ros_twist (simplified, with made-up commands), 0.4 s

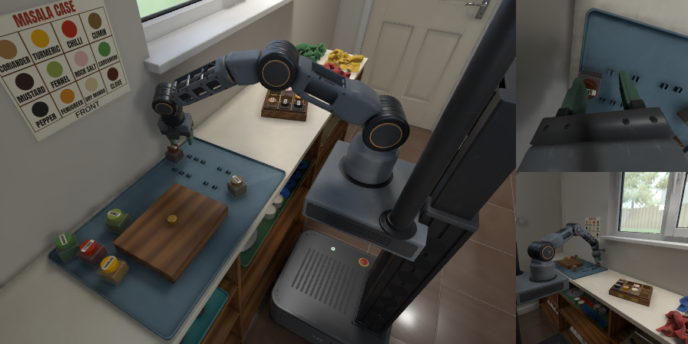R 649 142 88, 11 -28 -95, -92 -40 1, 51. Base. Camera 46 734 703, 33 -64 -69, -88 -48 2

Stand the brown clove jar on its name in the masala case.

twist: {linear: {x: 0.043, y: 0.056, z: 0.000}, angular: {x: -0.02, y: -0.01, z: 0.00}}
gripper: {position: 0.051}
cmd_vel: {linear: {x: 0.000, y: 0.000}, angular: {z: 0.000}}
